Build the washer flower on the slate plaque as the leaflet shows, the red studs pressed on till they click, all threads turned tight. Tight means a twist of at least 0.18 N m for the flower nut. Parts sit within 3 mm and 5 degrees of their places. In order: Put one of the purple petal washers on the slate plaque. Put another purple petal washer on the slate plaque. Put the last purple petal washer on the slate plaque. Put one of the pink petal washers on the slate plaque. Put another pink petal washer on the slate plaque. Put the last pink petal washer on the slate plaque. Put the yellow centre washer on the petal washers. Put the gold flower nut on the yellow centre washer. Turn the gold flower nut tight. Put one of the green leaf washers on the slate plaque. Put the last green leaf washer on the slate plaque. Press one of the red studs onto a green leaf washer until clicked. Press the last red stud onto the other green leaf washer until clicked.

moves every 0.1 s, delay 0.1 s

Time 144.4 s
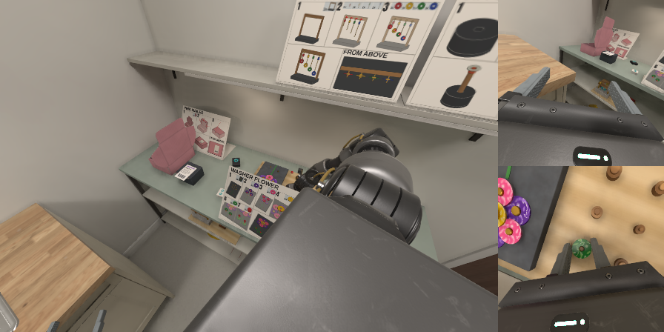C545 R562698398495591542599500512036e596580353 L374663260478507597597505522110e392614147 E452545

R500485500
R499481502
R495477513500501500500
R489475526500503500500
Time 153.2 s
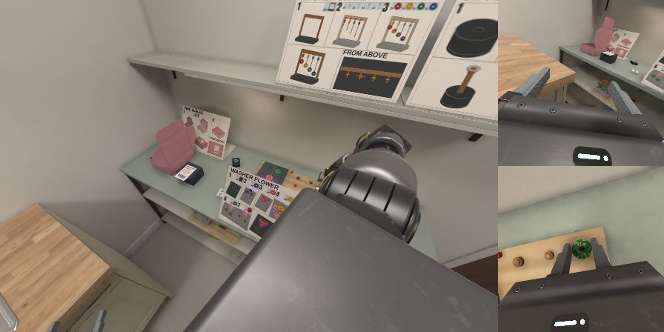C545 R614692410524586546589500454036e600576351 L374664260478507597597505522110e392614147 E452545

R462480519500493500500
R454487523500492500500
R449493526500490500500
R449496526500489500500
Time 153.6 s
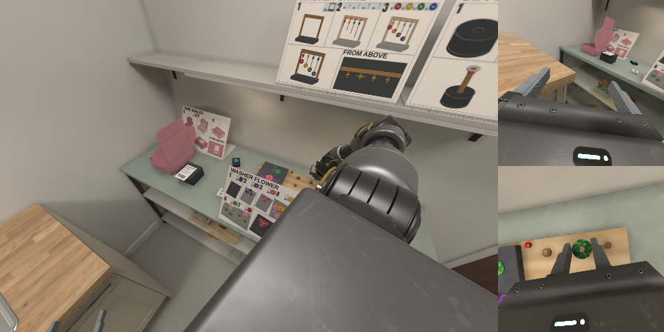C545 R599685418519586548593500462036e599570354 L374664260478507597597505522110e393614148 E452545

R450497526500489500500
R449498525500489501500
R448498525500489501500
R448498525500489500500
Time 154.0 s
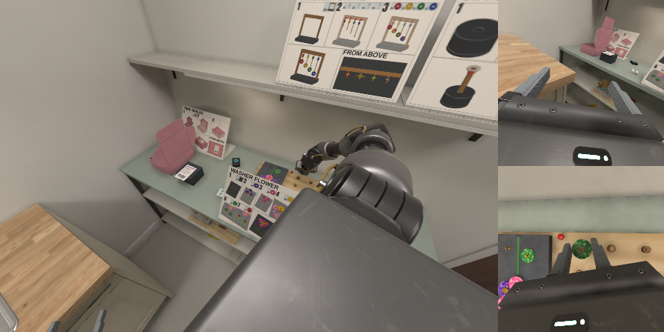C545 R576684429510586550598500479036e592579357 L374664260478507597597505522110e392614148 E452545

R449498524500489500500
R448498525500490500500
R449498525500490500500
R448500525500491500500
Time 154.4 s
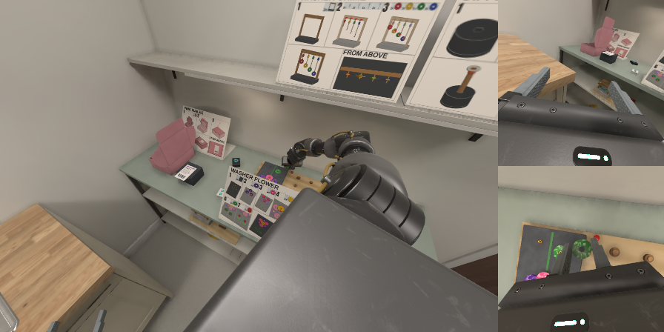C545 R558683438504586551600500491036e585585359 L374664260478507597597505522110e393614147 E452545

R450502524501492500500
R453506523501494500500
R465511517
R478516511500499500500
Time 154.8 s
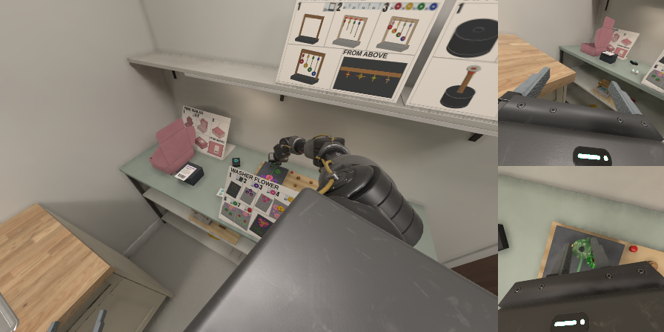C545 R539685447499586551600500502036e569592363 L374664260478507597597505522110e393614147 E452545

R490516505
R497513501
R501507500
R501504500
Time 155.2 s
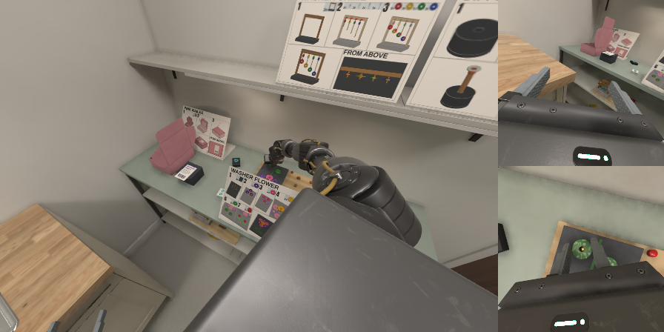C545 R535691449499586551600500502036e557597364 L374664260478507597597505522110e393614147 E452545

R501502500
hold
hold
hold
hold
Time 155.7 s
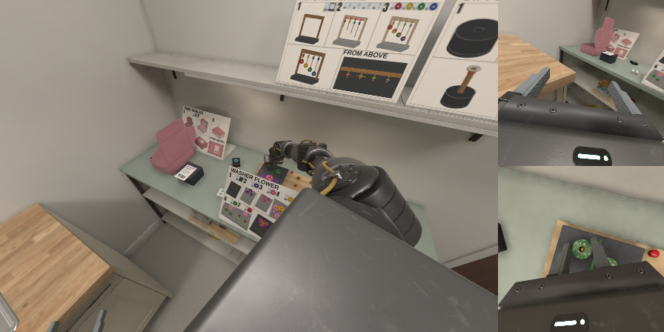C545 R535692449499586551600500502036e556598364 L374664260478507597597505522110e393614147 E452545

R500501500
R500503500
R499505500
R500505500
R500505500
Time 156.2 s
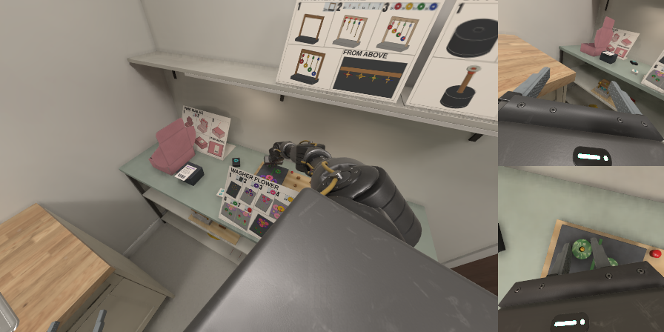C545 R535693449499586551600500502036e554599364 L374664260478507597597505522110e393614147 E452545

R501504500
hold
hold
hold
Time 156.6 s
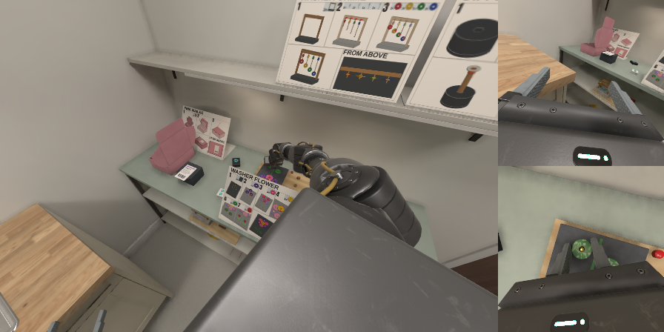C545 R535694449499586551600500502036e552600363 L374664260478507597597505522110e393614147 E452545

R500500499500500500510
R500500500500500500508
R500500500
hold
R500496499
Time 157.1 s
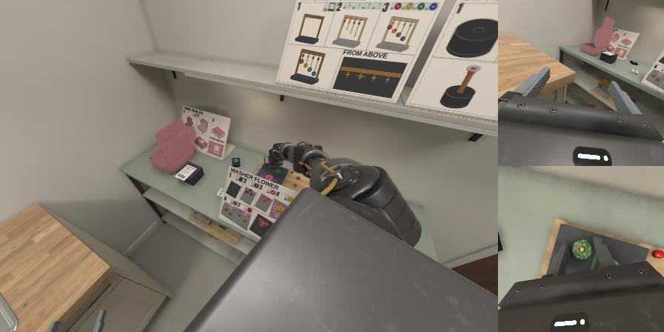C545 R535694449499586551600500502046e552600363 L374664260478507597597505522110e393614147 E452545

R501488499
R504481492500497500500
R510478479500492500500
R516481465499487499500
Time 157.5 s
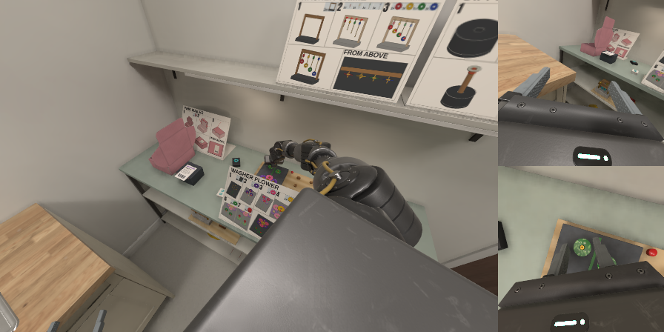C545 R536689447498586552600500505044e559597363 L375664260478507597597505522110e393614147 E452545

R520487455499483499500
R520493450498480500500
R519497450498479500500
R518499453498480500500
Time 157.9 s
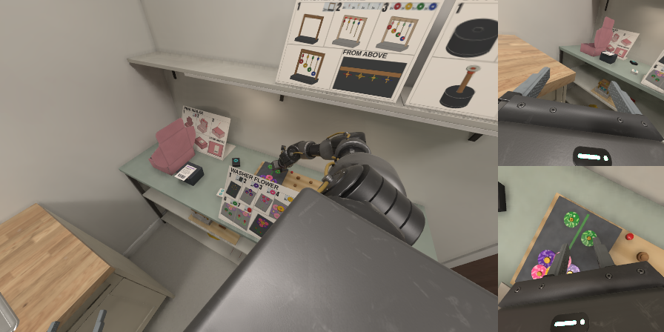C545 R543685430487586549596499527044e582586360 L374663260478507597597505522110e392614148 E452545

R518501454499480500500
R518501454499480500500
R519501454499479500500
R519500454498479500500
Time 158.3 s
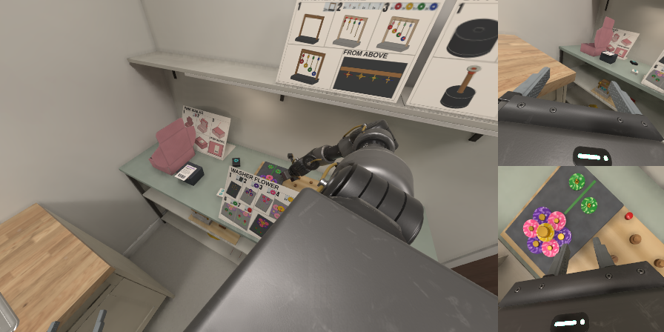C545 R550685412475587543585499552044e594575356 L374664260478507597597505522110e393614147 E452545

R519501454498480500500
R519501453499480500500
R521502451499480500500
R522503449499481500500
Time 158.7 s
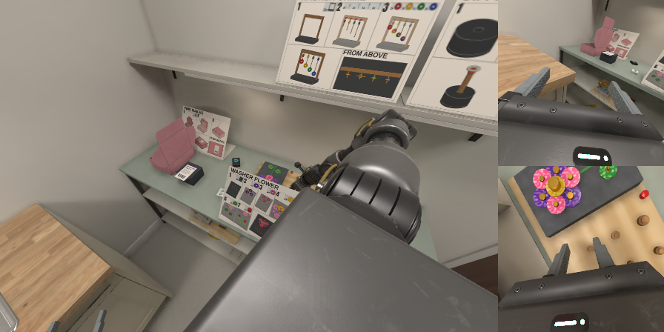C545 R558685393465588533568499574044e600566355 L374664260478507597597505522110e393614147 E452545

R522505448499483500500
R519510455499488500500
R515516466
R508519480
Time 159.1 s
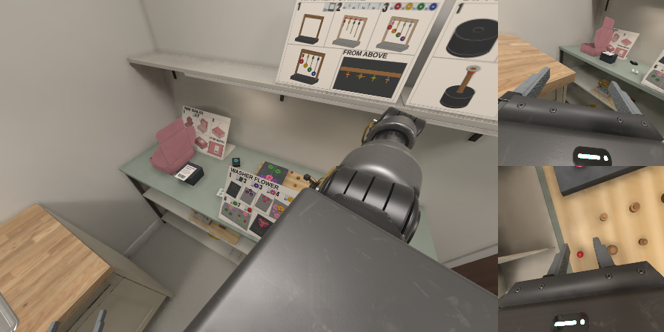C545 R566688375460588524551500586044e602563354 L374664260478507597597505522110e393614148 E452545

R504516492500500500500
R501511499
R500507500
hold
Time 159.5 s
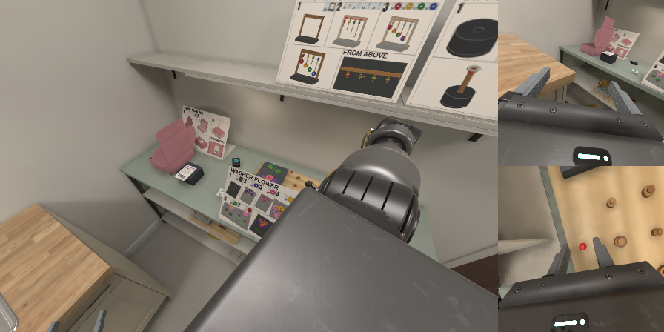C545 R568693371460588524551500586044e602569351 L374664260478507597597505522110e393614147 E452545

R500501500
hold
hold
R500505500500500500482
R500510499
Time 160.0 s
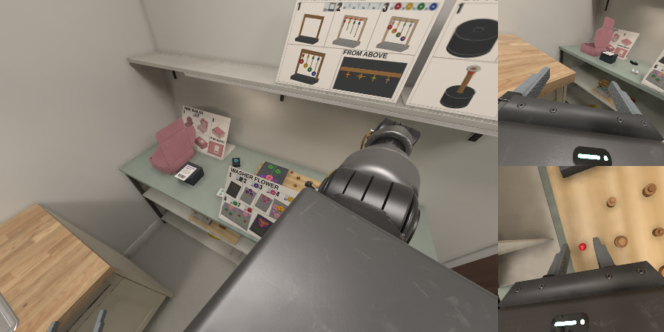C545 R568694371460588524551500586044e602570351 L374664260478507597597505522110e393614147 E452545

R500512499
R501511500
R501508501
R500506500
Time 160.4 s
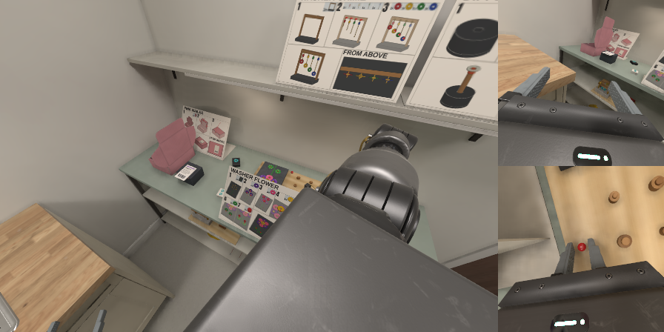C545 R568699371460588524551500586026e602574350 L374664260478507597597505522110e393614147 E452545

hold
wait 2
R500500500500500500474
hold
hold
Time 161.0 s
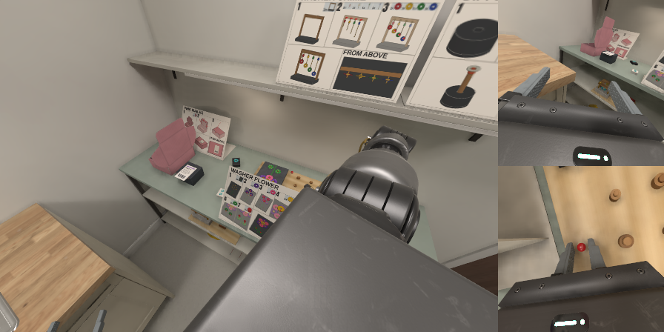C545 R568700371460588524551500586026e602576350 L374664260478507597597505522110e393614147 E452545

hold
hold
hold
R500497500
R500493500
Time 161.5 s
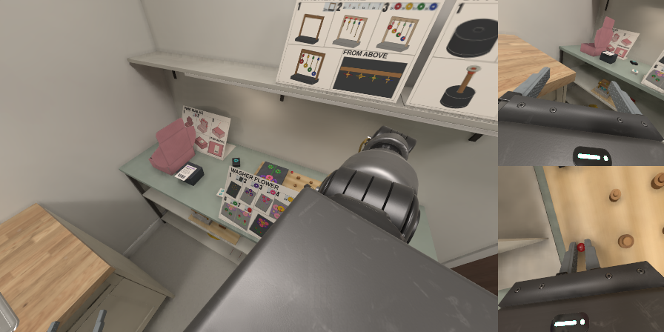C545 R568700371460588524551500586015e602576350 L374664260478507597597505522110e393614148 E452545

R500487500
R500483500
R497479508500502500500
R493475522500505500500
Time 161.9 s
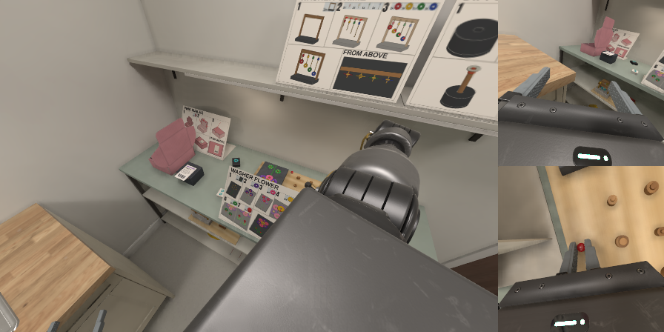C545 R568694371460588524551500586015e602571351 L374664260478507597597505522110e393614147 E452545

R487476537500509500500
R484482548500512500500
R482489553500514500500
R482493556500515500500
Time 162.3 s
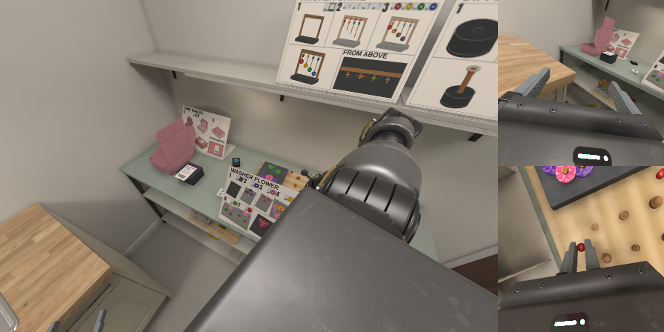C545 R563686386463588529562500578015e601564354 L374664260478507597597505522110e393614148 E452545

R481495555500515499500
R481495555500515499500
R481495556500515500500
R482496555500515500500
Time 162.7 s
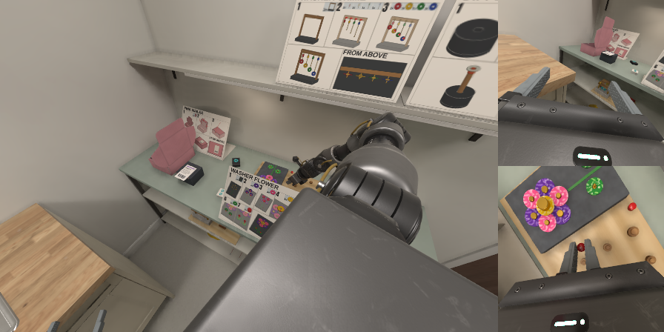C545 R555684408470589536577500564015e598569356 L374664260478507597597505522110e392614147 E452545

R482498554500514500500
R482501555500513499500
R484506548500510499500
R487513535
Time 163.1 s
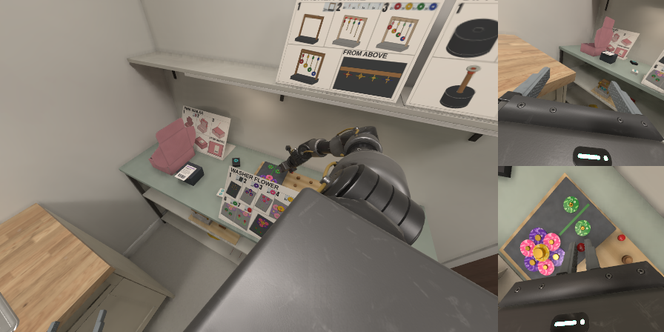C545 R548684430477589540587501549015e588580359 L374664260478507597597505522110e392614148 E452545

R492516520501502499500
R497516508
R500511502
R501507500
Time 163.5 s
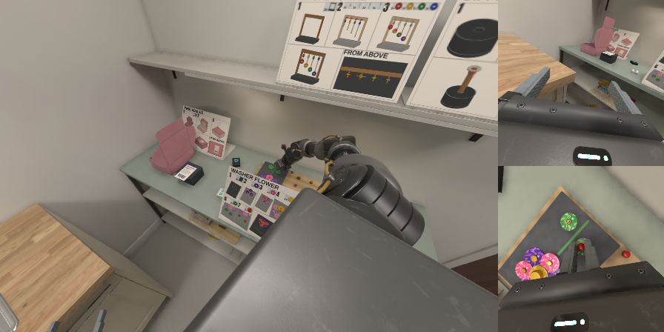C545 R546690437479589541589500546015e577590361 L374664260478507597597505522110e393614147 E452545

hold
hold
hold
hold
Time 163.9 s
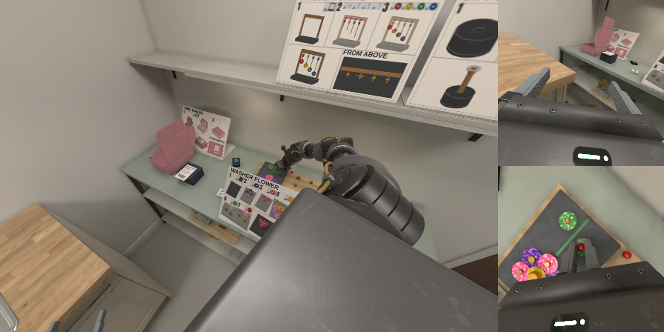C545 R545691437479589541589500546015e575592361 L374664260478507597597505522110e393614147 E452545

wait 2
R500502500
R500504499
R500505499
R500505500
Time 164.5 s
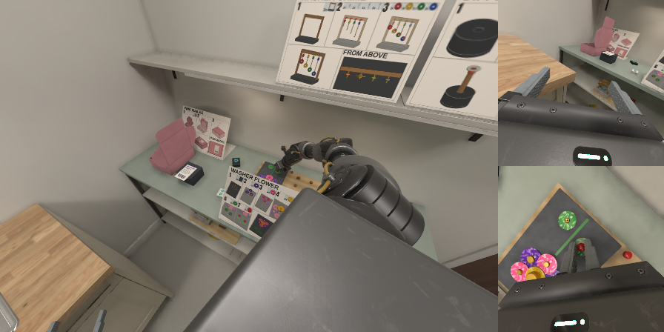C545 R546692437479589541589500546015e575592361 L374664260478507597597505522110e393614147 E452545

R500505500
R500506500
R500506500
R500508499
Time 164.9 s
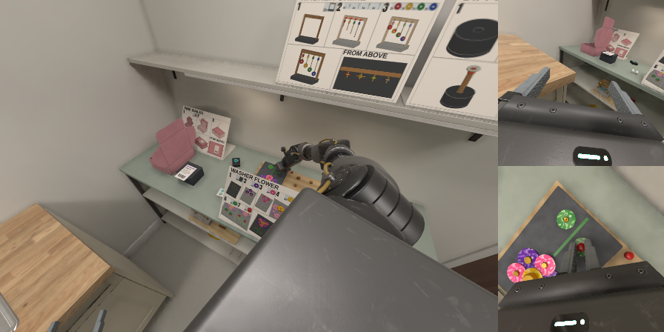C545 R546694438479588542589500546015e574594361 L374664260478507597597505522110e393614148 E452545

R500510499
R500512499
R500512499
hold
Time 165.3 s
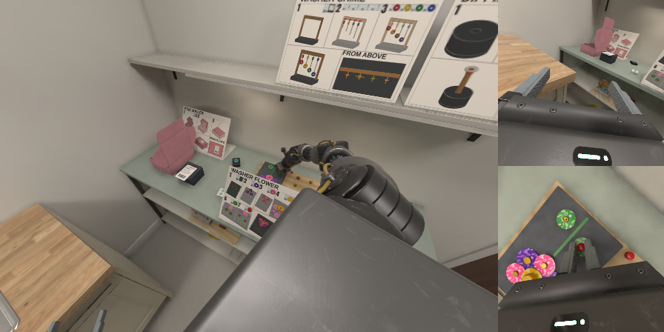C544 R546694439479588543589499546015e573595362 L374664260478507597597505522110e393614149 E452545

R500508500
R500505500
R500502500
R500500500
R500499500
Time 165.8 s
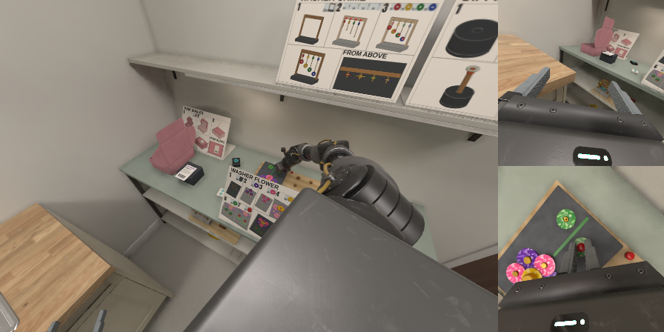C545 R546694438479588542589500546015e573594361 L374664260478507597597505522110e393614148 E452545

hold
hold
hold
hold
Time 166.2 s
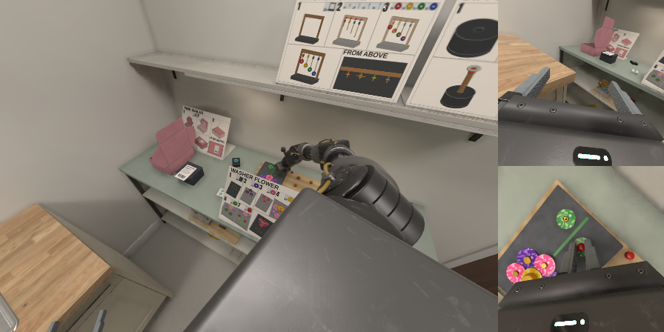C545 R546694437479589541589500546015e573594361 L374663260478507597597505522110e393614147 E452545

R500500500500500500511
hold
hold
R500499500
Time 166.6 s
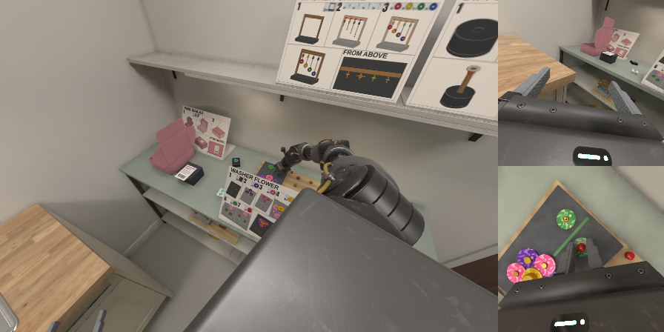C545 R546694438479589541589500546026e573594361 L374664260478507597597505522110e393614148 E452545

R500494500500502500500
R502486500501504500500
R508480500501509500500
R514478501502513500500
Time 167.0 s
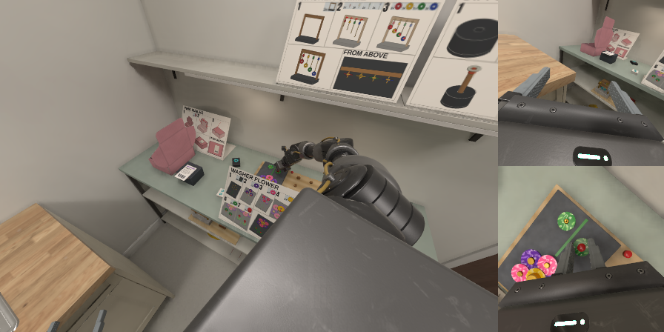C545 R546691437481588543590499543026e576592360 L374664260478507597597505522110e393614147 E452545

R522483502502517501500
R528490503502519501500
R532496503502520501500
R532500503502520500500
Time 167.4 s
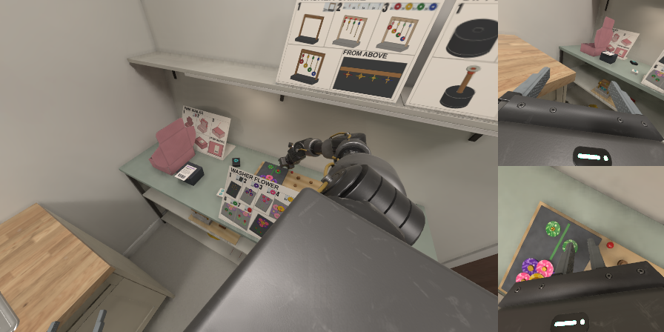C545 R555685439491587548598499520026e583587360 L374664260478507597597505522110e393614148 E452545

R533504503502520500500
R531508502502519500500
R524514501502516500500
R516518501502512500500
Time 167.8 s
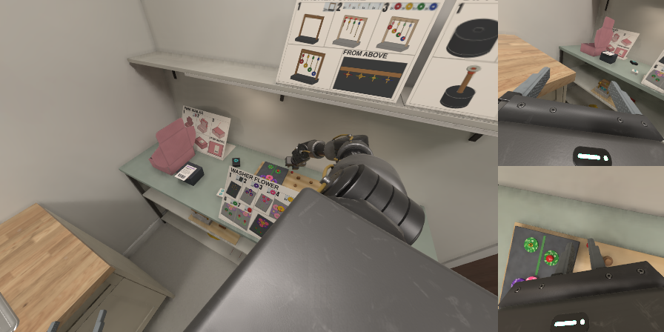C545 R568687440503586552600500494026e584587358 L374664260478507597597505522110e393614148 E452545

R507518500
R502513501
R500509500
R500505500500500500500
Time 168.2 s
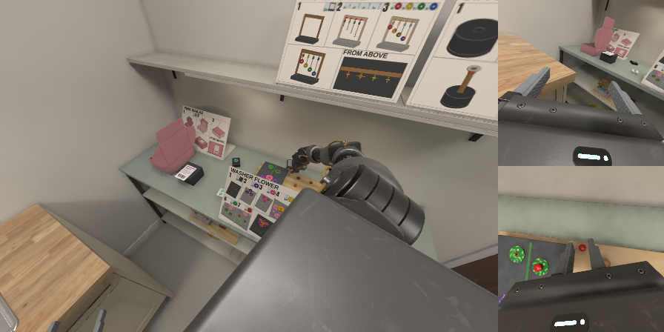C545 R570693440507585552599500486026e581593357 L374664260478507597597505522110e393614147 E452545

R500502500
hold
hold
hold
R500505499
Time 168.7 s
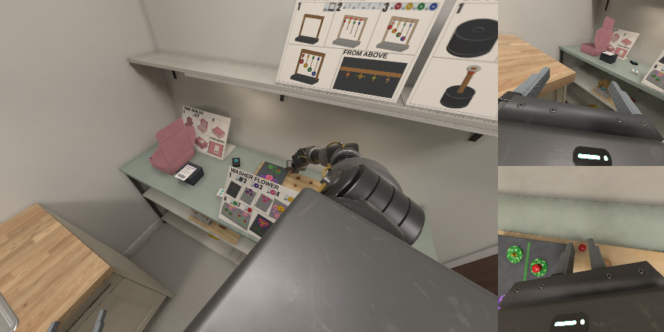C545 R570694440507585552599500486026e580595357 L374664260478507597597505522110e393614147 E452545

R500509499
R499512499
R499511500
R499509500
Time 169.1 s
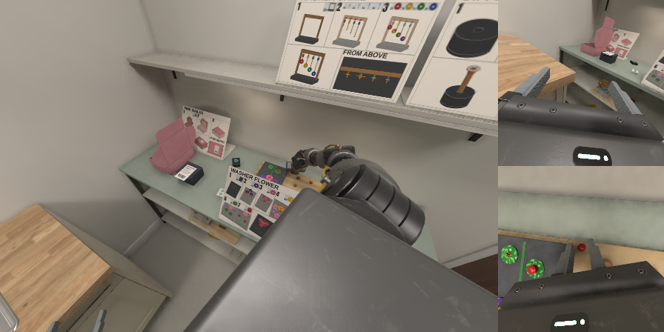C545 R570697440507585552599500486026e578597357 L374664260478507597597505522110e393614147 E452545

R499505500
R500502500
hold
hold
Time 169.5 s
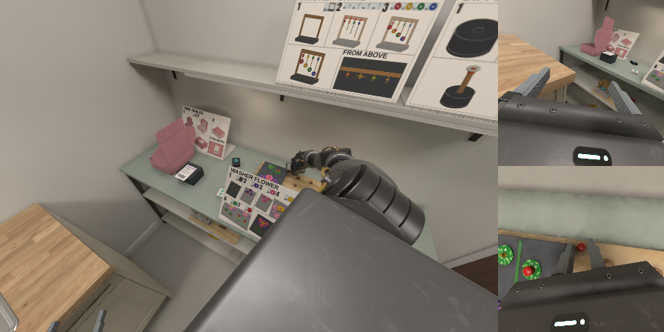C545 R570699440507585552599500486026e575599357 L374664260478507597597505522110e393614148 E452545

hold
R500500500500500500474
hold
hold
hold
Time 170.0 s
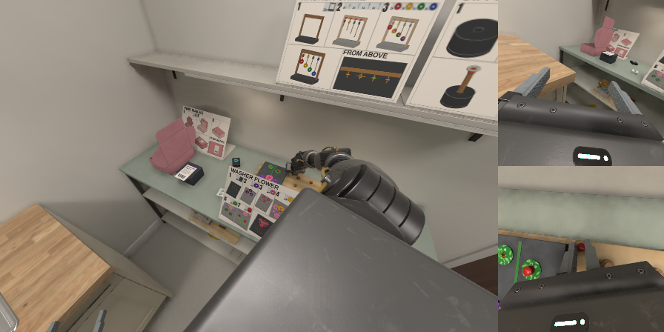C545 R570699440507585552599500486015e575599357 L374664260478507597597505522110e393614147 E452545

R500499500
R500496500
R500491500
R500485500
R497479501500499500500
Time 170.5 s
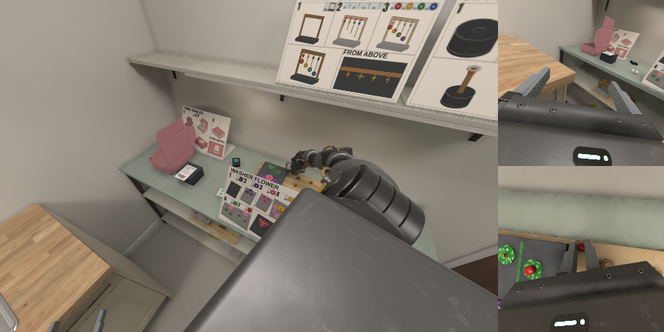C545 R570698440507585552599500486015e577598357 L374664260478507597597505522110e393614147 E452545

R486474503500497500500
R471472507499495500500
R457476510499494500500
R447483513500493500500
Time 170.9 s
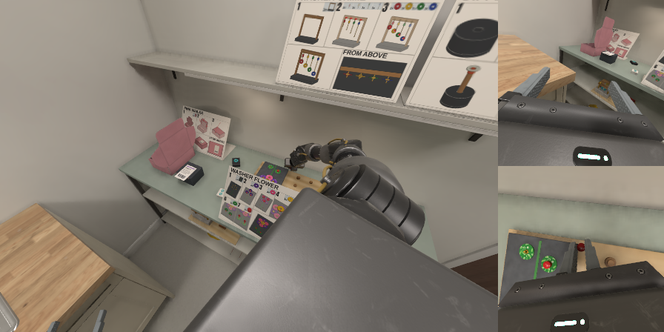C545 R565689441506585552599500489015e580591359 L374663260478507597597505522110e392614148 E452545

R442491514500493500500
R444497514500493500500
R454506511500494500500
R468514507
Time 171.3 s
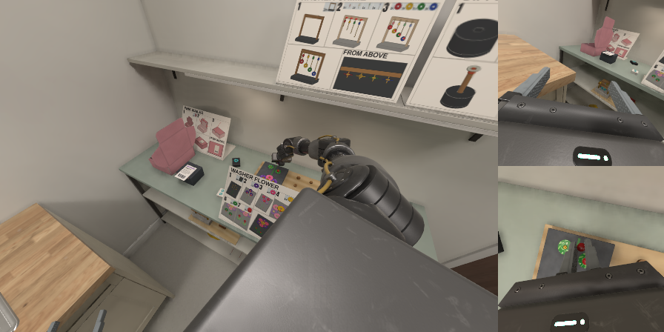C545 R541684447500585552600500500015e567594363 L374664260478507597597505522110e393614147 E452545

R484516504
R494514501
R500509500
R501505500
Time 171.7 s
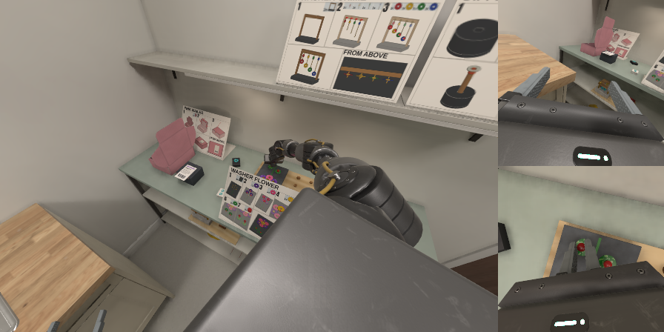C545 R535689448499585552600500502015e560598363 L374664260478507597597505522110e393614147 E452545

R500502500500499500500
hold
R500500500
hold
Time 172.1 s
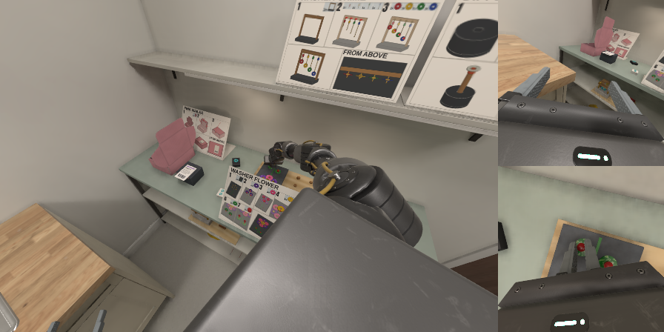C545 R535691448499585552600500503015e559598363 L374664260478507597597505522110e393614147 E452545

hold
R500501499
R500503499
R500505500
R500505500
R500505500
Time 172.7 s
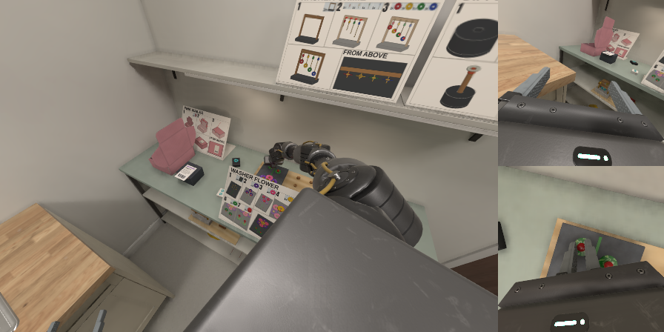C545 R535692448499585552600500503015e557599363 L374664260478507597597505522110e393614148 E452545

R500505500
R500506500
R500508500
R500510500
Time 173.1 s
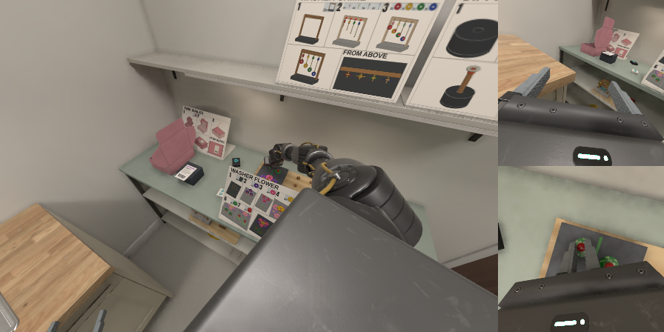C545 R535693449499585553600500502015e555600363 L374664260478507597597505522110e393614148 E452545

R500512499
R500512500
hold
R500507500
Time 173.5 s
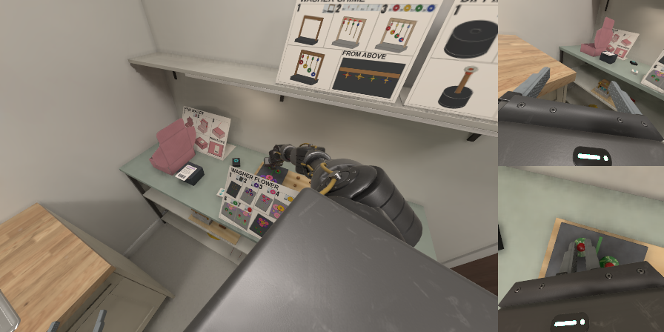C544 R535694450499584554600500502016e554601364 L374664261478507597597505522110e393614149 E452545

R500504499
R500501500
R500499500
R500498500
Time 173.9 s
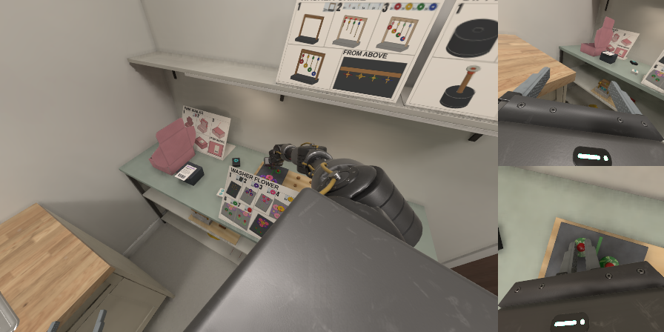C545 R535694448499585553600500503015e556600363 L374664260478507597597505522110e393614148 E452545

hold
hold
R500499500500500500518
R500500500
